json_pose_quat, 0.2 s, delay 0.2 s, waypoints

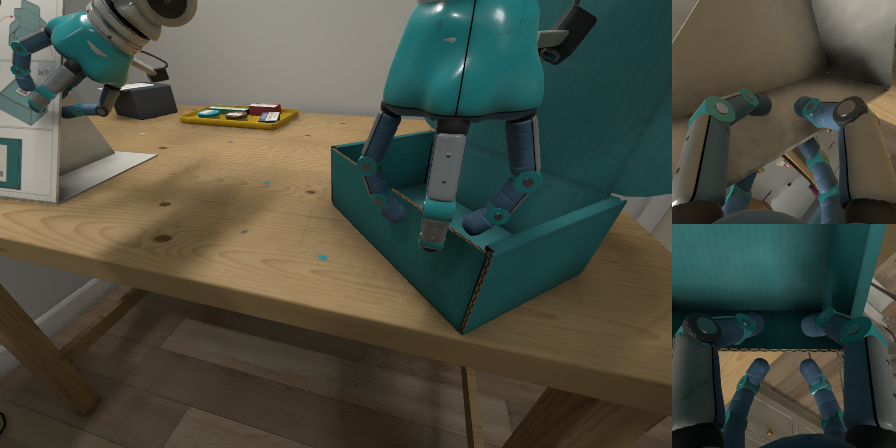R 359 -28 82, 4 -4 -100, -99 16 -4, 44, tips 0 -29 122, 27 0 123, 0 28 123, -27 0 123. L 513 454 123, -24 79 -56, 31 -49 -81, 28, tips 0 20 123, 22 0 123, 0 -21 123, -25 0 123. Base. Head 9 33. Camera 166 14 193, 83 13 -55, 16 -99 0
{"right": {"position": [0.359, -0.028, 0.082], "rotation": [0.003, -0.647, 0.762, -0.025], "gripper": 0.044, "thumb": [0.000, -0.029, 0.122], "index": [0.027, 0.000, 0.123], "middle": [0.000, 0.028, 0.123], "ring": [-0.027, 0.000, 0.123]}, "left": {"position": [0.513, 0.454, 0.123], "rotation": [0.465, -0.862, -0.198, 0.031], "gripper": 0.028, "thumb": [0.000, 0.020, 0.123], "index": [0.022, 0.000, 0.123], "middle": [0.000, -0.021, 0.123], "ring": [-0.025, 0.000, 0.123]}, "base": [0.000, 0.000, 0.000], "head": [0.160, 0.580]}

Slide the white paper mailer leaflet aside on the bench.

{"right": {"position": [0.360, -0.024, 0.124], "rotation": [0.002, -0.648, 0.761, -0.028], "gripper": 0.046, "thumb": [0.000, -0.029, 0.123], "index": [0.030, 0.000, 0.123], "middle": [0.000, 0.030, 0.123], "ring": [-0.029, 0.000, 0.123]}, "left": {"gripper": 0.019, "thumb": [0.000, 0.015, 0.123], "index": [0.017, 0.000, 0.123], "middle": [0.000, -0.016, 0.123], "ring": [-0.021, 0.000, 0.123]}, "base": [-0.001, 0.000, 0.000], "head": [0.172, 0.576]}
